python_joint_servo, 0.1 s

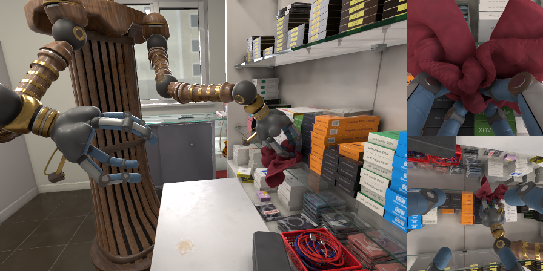R joints 74 41 -63 88 94 -78 -110, 730 -391 1114, 44 76 -47, -44 64 63, 109, tips 0 -65 179, 64 0 179, 0 64 179, -64 0 179. L joints -41 56 56 52 -74 -64 8, 937 111 1015, 45 46 -77, -88 11 -45, 14, tips 0 17 178, 21 -1 178, 1 -17 180, -19 2 179. Torso joints 516. Camera 1159 -672 1273, -61 75 -24, 78 62 -4
right.servo_j([1.296, 0.721, -1.096, 1.531, 1.633, -1.360, -1.917])
right.gripper.move(0.109)
right.move_thumb(0.000, -0.065, 0.179)
right.move_index(0.064, 0.000, 0.179)
right.move_middle(0.000, 0.064, 0.179)
right.move_ring(-0.064, 0.000, 0.179)
left.servo_j([-0.713, 0.971, 0.975, 0.900, -1.288, -1.111, 0.139])
left.gripper.move(0.014)
left.move_thumb(0.000, 0.017, 0.178)
left.move_index(0.021, -0.001, 0.178)
left.move_middle(0.001, -0.017, 0.180)
left.move_ring(-0.019, 0.002, 0.179)
torso.move(0.516)

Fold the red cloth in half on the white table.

right.servo_j([1.296, 0.721, -1.096, 1.530, 1.633, -1.360, -1.918])
right.gripper.move(0.110)
right.move_index(0.065, 0.000, 0.179)
right.move_middle(0.000, 0.065, 0.179)
right.move_ring(-0.065, 0.000, 0.179)
left.servo_j([-0.705, 0.973, 0.971, 0.889, -1.292, -1.107, 0.143])
left.gripper.move(0.001)
left.move_thumb(0.000, 0.010, 0.174)
left.move_index(0.008, 0.000, 0.173)
left.move_middle(0.000, -0.002, 0.172)
left.move_ring(-0.006, 0.000, 0.172)
